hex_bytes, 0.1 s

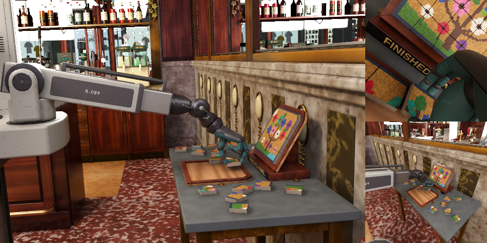R 168 367 1342, 5 100 0, 100 -5 5, 40, tips 15 17 122, 24 71 123, 6 72 123, -8 28 65, -17 31 57. Base. Camera 410, -1 16 99, 100 4 0

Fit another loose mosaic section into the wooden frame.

80B803834800800800BA9800800800800800800800800800800800800800800800800800800
